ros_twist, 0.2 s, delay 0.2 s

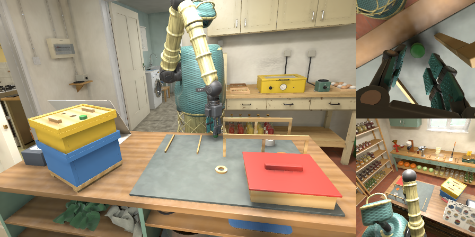R 515 60 59, 0 -1 -100, 79 61 -1, 43. Base. Camera 1518 -20 497, -94 -10 -34, -8 99 -7

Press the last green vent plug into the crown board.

twist: {linear: {x: -0.002, y: -0.002, z: -0.035}, angular: {x: 0.00, y: 0.00, z: 0.00}}
gripper: {position: 0.043}
cmd_vel: {linear: {x: 0.000, y: 0.000}, angular: {z: 0.00}}
